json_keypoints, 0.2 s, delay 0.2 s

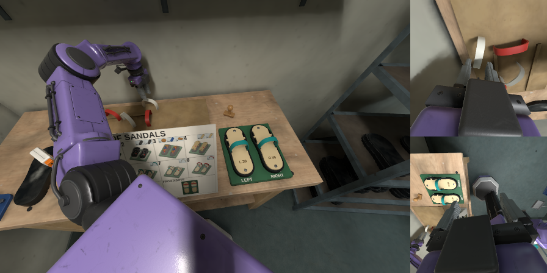R 420 -260 449, 0 0 -100, -62 -78 0, 94. L 469 665 114, 0 0 -100, -95 -31 0, 34. Base. Head 34 55. Camera 110 40 649, 47 32 -82, 56 -83 0
{"right": {"points": [420.1, -260.3, 569.3, 455.3, -215.1, 449.4, 384.5, -304.4, 449.1]}, "left": {"points": [468.6, 665.0, 233.7, 443.0, 656.2, 113.6, 494.6, 673.0, 113.7]}, "base": [0.0, 0.0, 0.000], "head": [0.594, 0.965]}

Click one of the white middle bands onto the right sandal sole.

{"left": {"points": [468.7, 665.0, 203.5, 443.2, 656.1, 83.5, 494.7, 673.0, 83.5]}, "head": [0.593, 0.963]}
